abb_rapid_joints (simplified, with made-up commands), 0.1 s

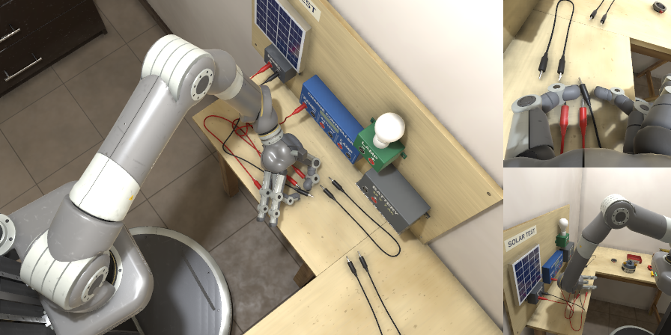R joints -28 67 -9 95 143 -62 71, 573 -30 11, 6 -78 -62, -97 -20 15, 22, tips 0 -24 158, 30 125 157, 0 22 160, -30 123 158. Torso joints 844. Base. Camera 272 -275 1388, 15 26 -95, 85 -52 0
MoveAbsJ [-27.6,67.3,-8.7,95.3,143.1,-61.8,70.8], v10, fine, tool0;
g_MoveTo 21.9;
Set_thumb [0.0,-23.6,157.9];
Set_index [30.3,124.8,156.5];
Set_middle [0.0,21.6,160.5];
Set_ring [-30.3,123.2,158.4];
Set_torso [843.7];
Set_base [0.0,0.0,0.0];

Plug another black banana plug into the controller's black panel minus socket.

MoveAbsJ [-28.6,67.3,-9.2,97.0,140.0,-59.5,71.5], v80, fine, tool0;
g_MoveTo 11.1;
Set_thumb [0.0,-18.6,157.8];
Set_index [30.3,124.8,155.7];
Set_middle [0.0,15.6,160.5];
Set_ring [-30.3,125.1,157.2];
